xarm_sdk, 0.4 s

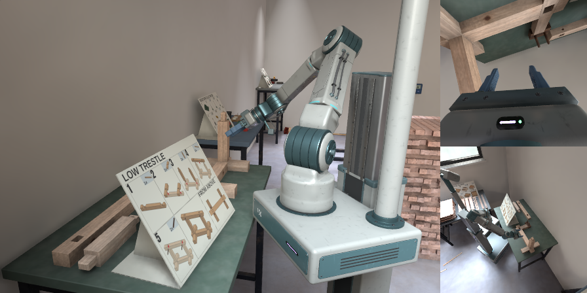R 111 -518 205, 75 -32 -58, 53 82 23, 67. Base. Camera 541 771 526, -27 -92 -27, -96 29 0
arm.set_servo_cartesian([111.2, -517.8, 205.3, 158.1, 51.6, 129.6])
arm.set_gripper_position(516)
base.move(0.0, 0.0, 0.0)

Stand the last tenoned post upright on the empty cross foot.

arm.set_servo_cartesian([200.0, -459.5, 245.4, 139.1, 39.4, 114.2])
arm.set_gripper_position(480)
